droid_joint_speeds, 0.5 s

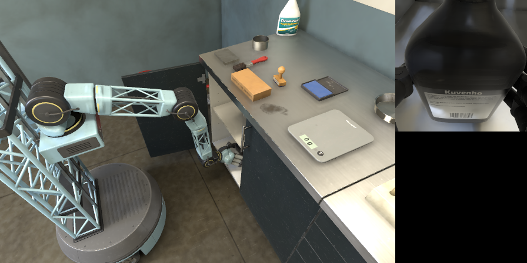R joints 5 104 3 70 -10 -62 89, 873 -10 278, 92 8 -38, 8 -100 0, 108, tips 0 -64 176, 30 66 178, 0 67 178, -30 67 179. Torso joints 364. Camera 336 -832 1505, 21 66 -72, 92 -38 -8

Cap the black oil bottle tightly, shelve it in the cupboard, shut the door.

[0.00, 0.01, 0.00, -0.01, 0.00, 0.00, 0.00, 0.27, 0.000, -0.049, 0.001, 0.000, 0.031, -0.002, 0.000, 0.030, -0.002, 0.000, 0.027, -0.002, 0.000]
